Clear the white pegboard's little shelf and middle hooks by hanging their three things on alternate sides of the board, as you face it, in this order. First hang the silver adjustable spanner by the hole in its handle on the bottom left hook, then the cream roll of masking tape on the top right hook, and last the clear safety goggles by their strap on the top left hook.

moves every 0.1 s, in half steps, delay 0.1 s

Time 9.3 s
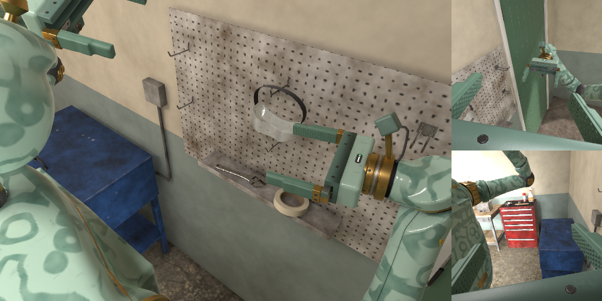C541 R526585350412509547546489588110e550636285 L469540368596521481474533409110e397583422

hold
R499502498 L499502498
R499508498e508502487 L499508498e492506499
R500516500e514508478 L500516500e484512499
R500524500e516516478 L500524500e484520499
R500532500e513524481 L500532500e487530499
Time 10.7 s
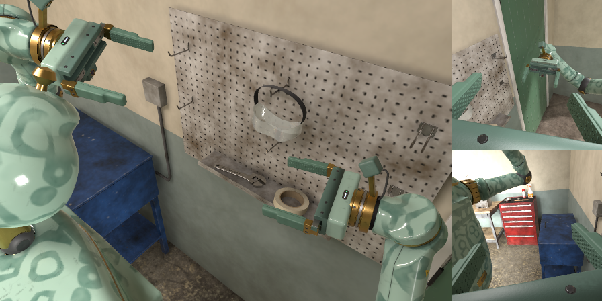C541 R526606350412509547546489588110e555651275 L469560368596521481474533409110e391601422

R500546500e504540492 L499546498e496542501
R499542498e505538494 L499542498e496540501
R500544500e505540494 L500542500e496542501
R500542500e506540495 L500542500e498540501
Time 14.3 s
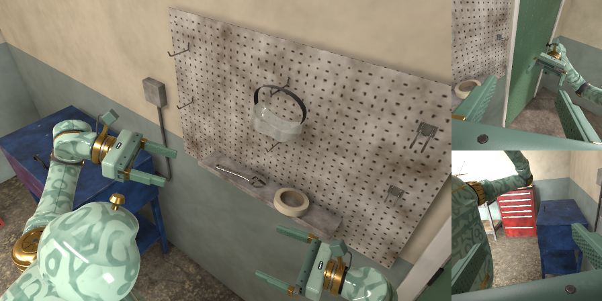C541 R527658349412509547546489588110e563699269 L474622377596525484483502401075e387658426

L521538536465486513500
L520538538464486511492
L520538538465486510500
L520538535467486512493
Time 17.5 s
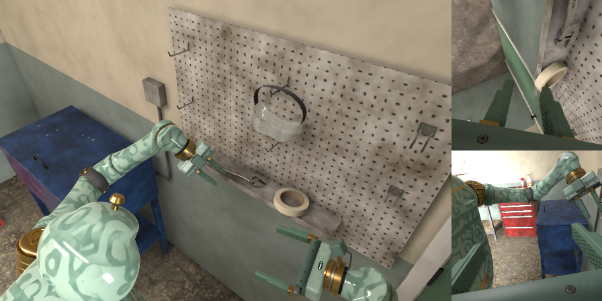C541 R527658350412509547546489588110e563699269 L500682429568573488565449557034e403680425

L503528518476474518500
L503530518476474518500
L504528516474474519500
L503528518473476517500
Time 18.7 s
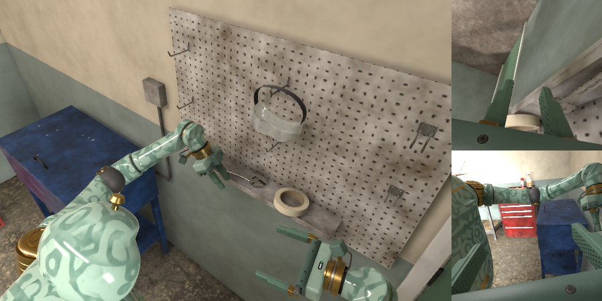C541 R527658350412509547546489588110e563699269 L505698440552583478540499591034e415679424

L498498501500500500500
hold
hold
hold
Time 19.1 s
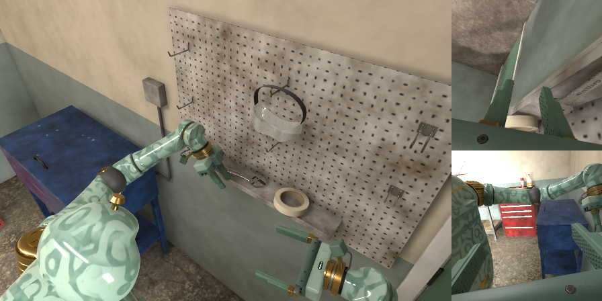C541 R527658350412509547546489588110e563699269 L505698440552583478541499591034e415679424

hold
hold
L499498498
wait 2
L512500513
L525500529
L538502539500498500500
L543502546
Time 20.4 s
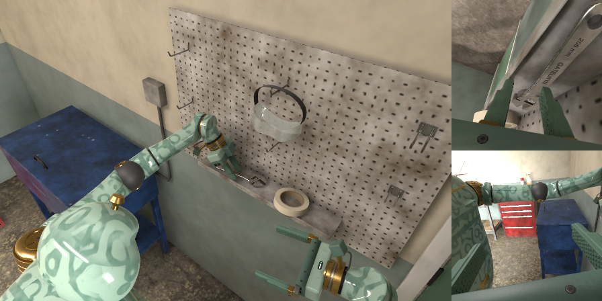C541 R527658350412509547546489588110e563699269 L517699454552583478540499592034e436668419

L507504510
hold
hold
hold
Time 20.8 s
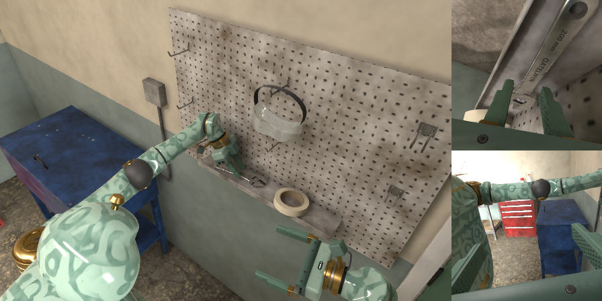C541 R527658350412509547546489588110e563699269 L519700456552583478539500592034e439666418

L499502498
L499506498
L499508498
L500510500
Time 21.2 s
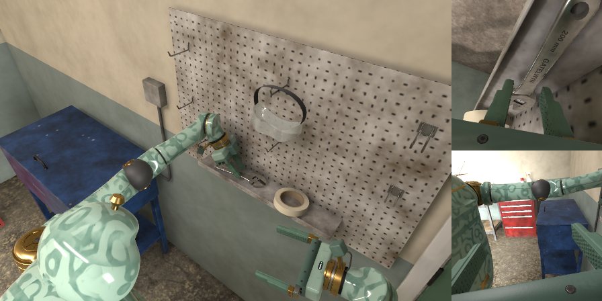C541 R527658350412509547546489588110e563699269 L519701456552583479539500592034e438667418

L500510500
L499510498
L499508498
L497508500
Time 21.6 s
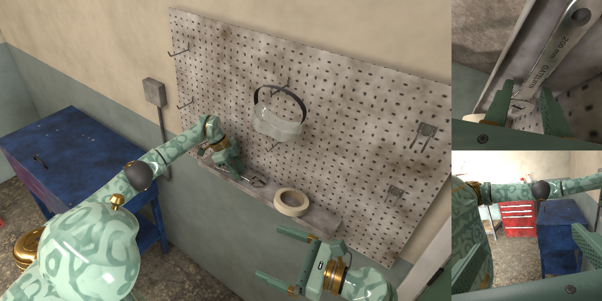C541 R527658350412509547546489588110e563699269 L519703456552583479539500592034e438668418

L499508498
L500510500
L500498500
hold
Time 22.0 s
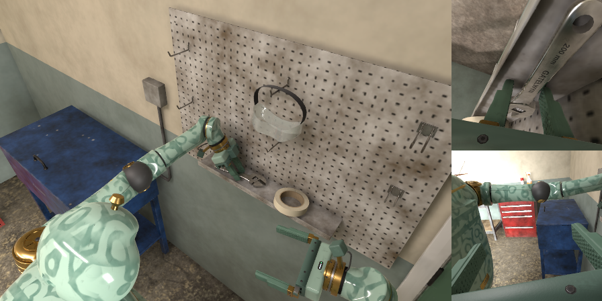C541 R526658349412509547546489588110e563699269 L518704456552583478539499592034e438668418

hold
L497500500
hold
hold
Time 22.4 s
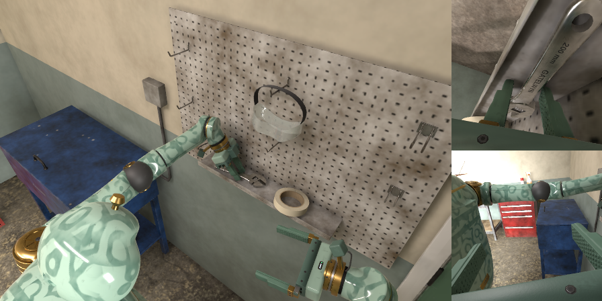C541 R527658350412509547546489588110e563699269 L519704456552583479539500592034e438668418

L500498500500500500466
hold
hold
hold
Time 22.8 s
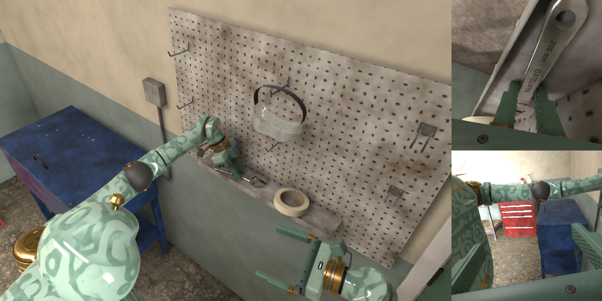C541 R527658350412509547546489588110e563699269 L518704456552583479539500592021e438668418

hold
hold
L499482498506500498500
L499464498509500496500
L496456495509500496500
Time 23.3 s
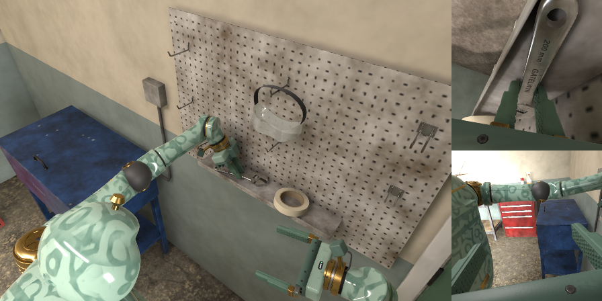C541 R527658350412509547546489588110e563699269 L519701456552583482539496592020e436669419

L491456491506500495500
L482458486505502496500
L471458484503504498500
L457460494503508498500
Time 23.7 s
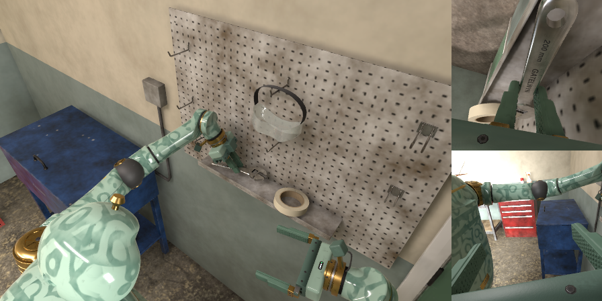C541 R527658350412509547546489588110e563699269 L516694454554583485539492592020e431669421

L445456513506512498500
L428450527509518499500
L417440535512522499500
L411436537513524498500
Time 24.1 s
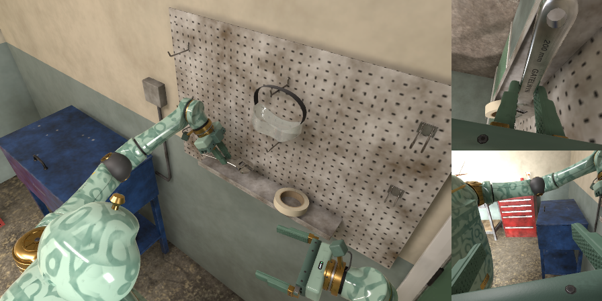C541 R527658350412509547546489588110e563699269 L501683458553583484550485585020e419663425

L410434535515524497500
L410432533516524496500
L410430533518524494500
L410432533519524492500
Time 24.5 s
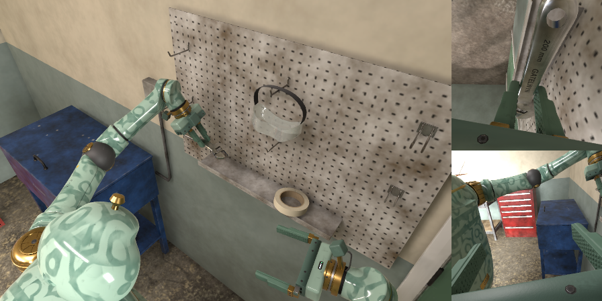C541 R527658350412509547546489588110e563699269 L483669465553584485563474573020e408654427

L409434534522526489500
L410442535522526489500
L417448535523526491500
L435456532519522492500
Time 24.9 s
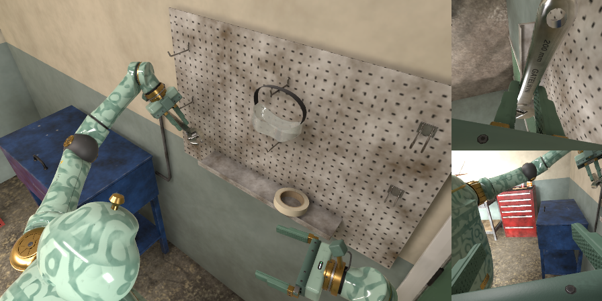C541 R527658350412509547546489588110e563699269 L465657472556582488573458555020e398647426

L459464525514516492500
L488476518508508497500
L508484514
L512490506
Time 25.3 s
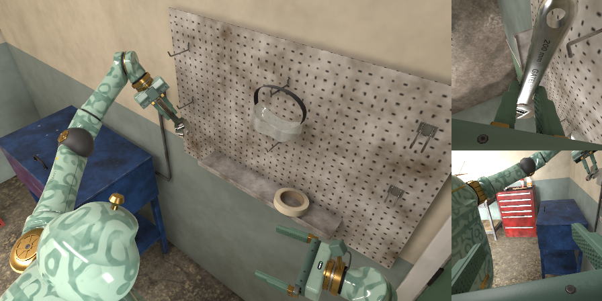C541 R526658350412509547546489588110e563699269 L460652477558581489575453546020e401641425

L506494501
hold
L497498500500500497500
L499498498
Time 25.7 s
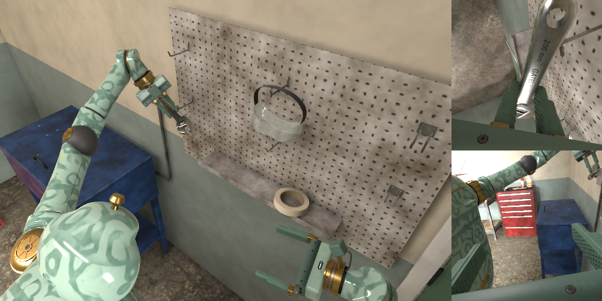C541 R526658350412509547546489588110e563699269 L461652477558581489575452546020e402640425

hold
L502496496
L516498491
L529500486
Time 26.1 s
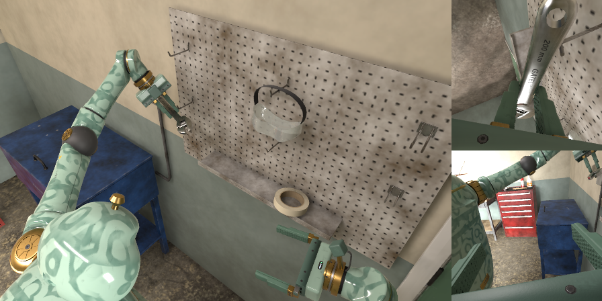C541 R527658350412509547546489588110e563699269 L462652477559580489575452546020e402641425

L540502484
L543502481
L543504481
L542504482
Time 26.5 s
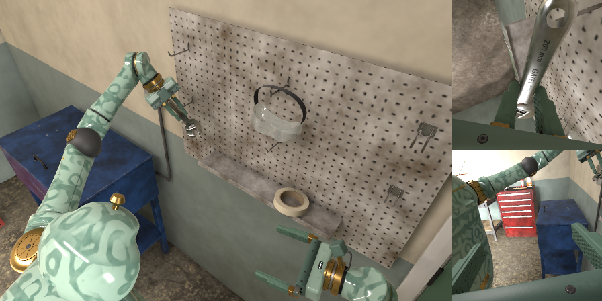C541 R527658350412509547546489588110e563699269 L471653473558581489575452546020e405643425

L531508488502502499500
L518512494503504498500
L506518501508504497500
L501520504508504497500
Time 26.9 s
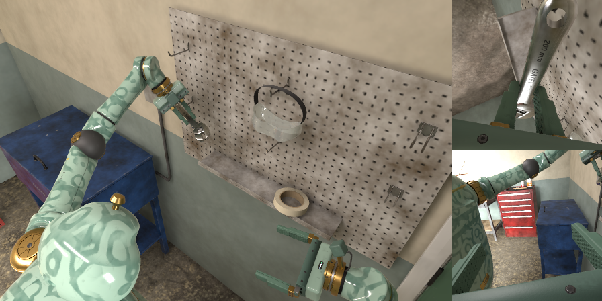C541 R527658350412509547546489588110e563699269 L476656472559580490575450543020e406646426

L501522504509504496500
L501520504509506496500
L498518501513508498500
L494516499518510497500e479528505
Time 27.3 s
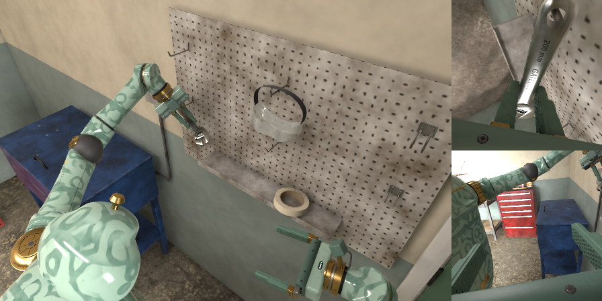C541 R527658350412509547546489588110e563699269 L476661473560580494576446536020e403650427

L490516500525512497500
L488518501529516496500
L490520503532518497500
L491520504531518495500
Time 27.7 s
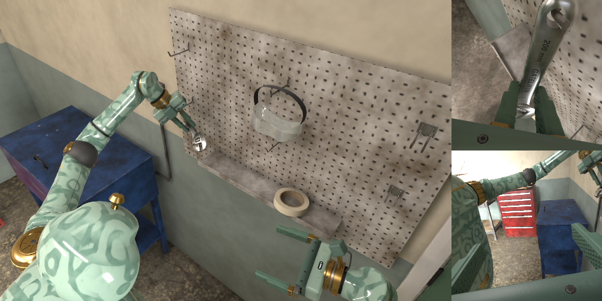C541 R527658350412509547546489588110e563699269 L474665474561579504577439517020e396657427

L491520504531516495500
L492518506528516497500
L493518507527514500500
L493518510530512503500
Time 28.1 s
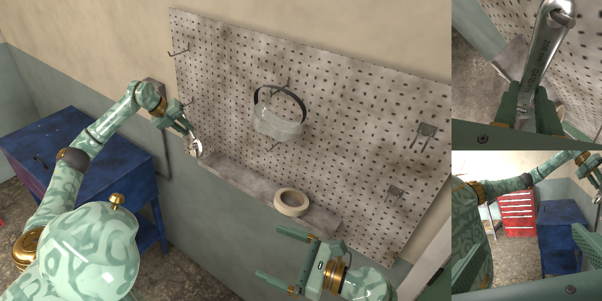C541 R527658350412509547546489588110e563699269 L473670476563576513577437495020e389662427

L492520513531512505500
L489520515534514505500
L490520517534514505500
L491518519534514505500
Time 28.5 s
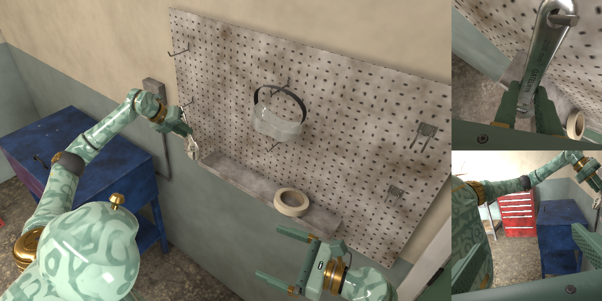C541 R527658350412509547546489588110e563699269 L471674479562574526578444473020e384665426

L493514517528510505500
L493512517525508507500
L492512520525508511500
L492512523528508515500
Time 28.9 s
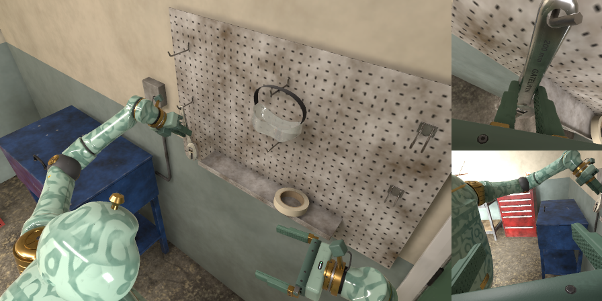C541 R527658350412509547546489588110e563699269 L470678483560571536579455458020e382667425

L490512527529508516500
L491510529530508518500
L491510531531508519500
L491508531532508517500
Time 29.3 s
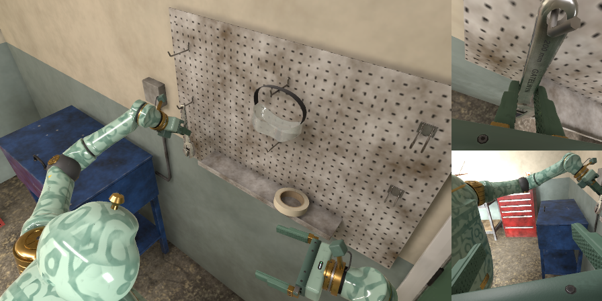C541 R527658350412509547546489588110e563699269 L468681490553569548580476446020e382667425

L493506527526506516500
L494502519520504510500
L497500510512504506500
L497500502504502502500
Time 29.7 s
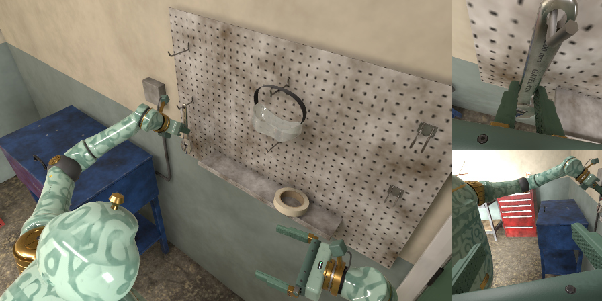C541 R527658350412509547546489588110e563699269 L467682495550565557580491440020e382668425

L499498498
hold
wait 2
L499498498501500502526
hold
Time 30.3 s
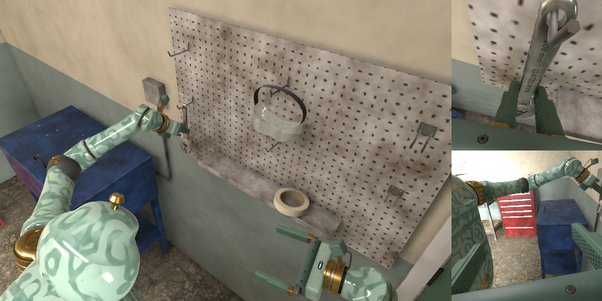C541 R527658350412509547546489588110e563699269 L466682495550566557580491440020e382668425

hold
hold
L500500500
hold
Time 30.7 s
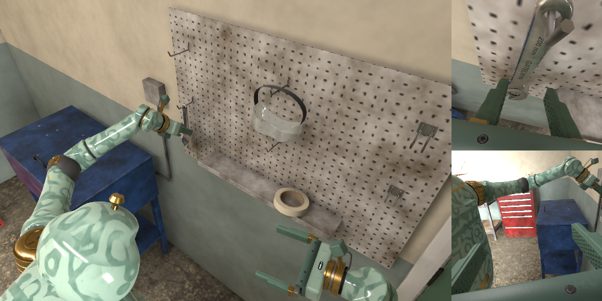C541 R527658350412509547546489588110e563699269 L466682494549566557580492440046e382668425

L494500492
L484502482
L472502468
L465502459
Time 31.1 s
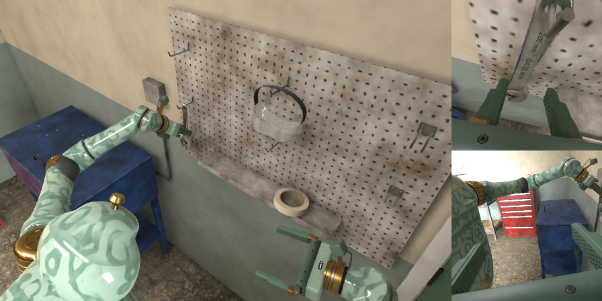C541 R527658350412509547546489588110e563699269 L465682492549566557580492440046e378668424

L458500449
L454498442499500498500
L457496447
L467494457
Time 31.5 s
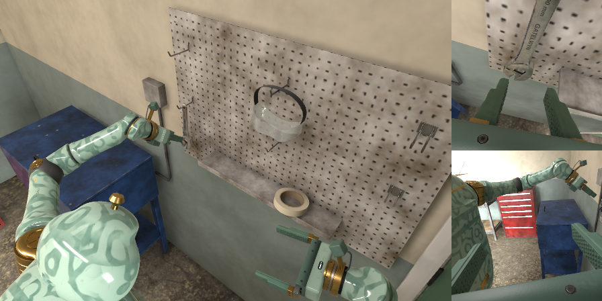C541 R527658350412509547546489588110e563699269 L456682482550565557580492441046e365667419

L481496474
L492498489
hold
hold
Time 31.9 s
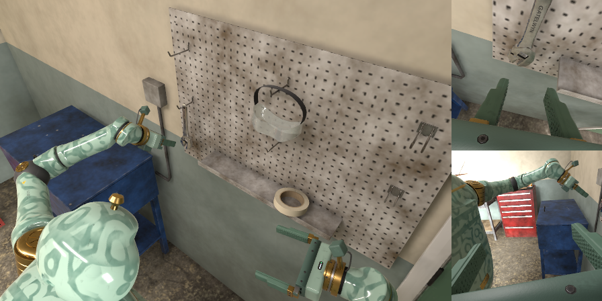C541 R527658350412509547546489588110e563699269 L452682477550565557580492440046e362666417

hold
R506508518494504499487
R513518542488510497461
R521528571481516494500
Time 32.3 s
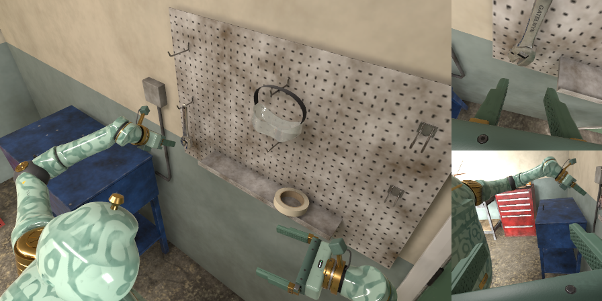C541 R527660352413511549548491587089e563699269 L452682477550565557580491440046e362666417

R528536591475520493476
R532542600473524493500
R534544601470526492491
R532542595469526491500
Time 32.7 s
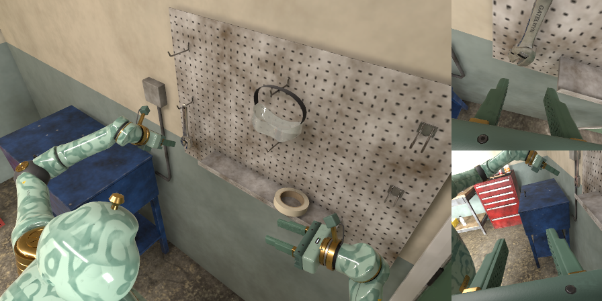C541 R534668373423526558561505579041e566693281 L452682477550565557580491440046e362666417

R529540592470528489500
R528540586470528489500
R527538579469526488500
R527534572471526487500
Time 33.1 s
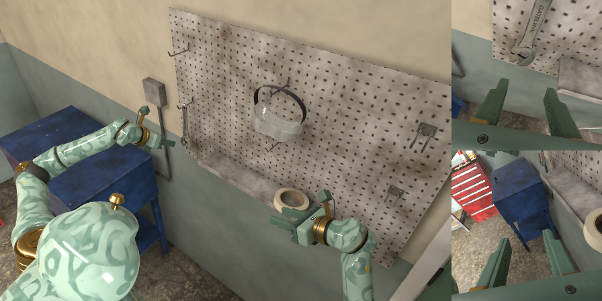C541 R539677391436545562575516565041e566686293 L452682477550565557580492440046e362666417

R525532566472528485500
R523532560474530484500e490470551
R523528555476528483500
R520526552476528483500
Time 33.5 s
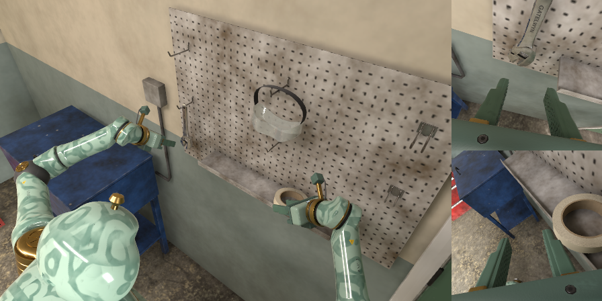C541 R544684404454563562587518546041e564679304 L452682477550565557580492440046e362666417

R519524548476528483500
R518524542478526484500
R514522537482522486500
R507520527489514491500
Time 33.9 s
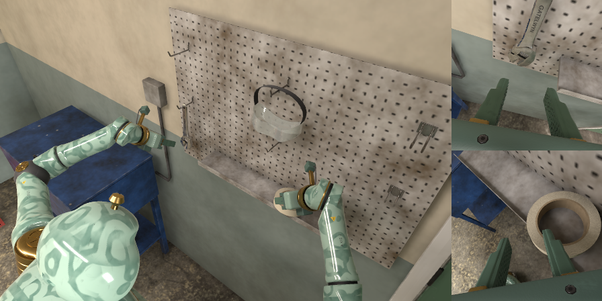C541 R548689414472577558595514527041e561672313 L452682477550565557580491440046e362666417

R501518519
R499512508499502498500
hold
hold
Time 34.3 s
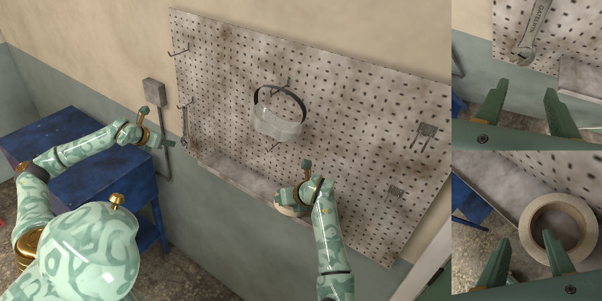C541 R548692416476579557596513524041e559672316 L452682477550565557580491440046e362666417

hold
hold
R495508506
R491518511
R487524517
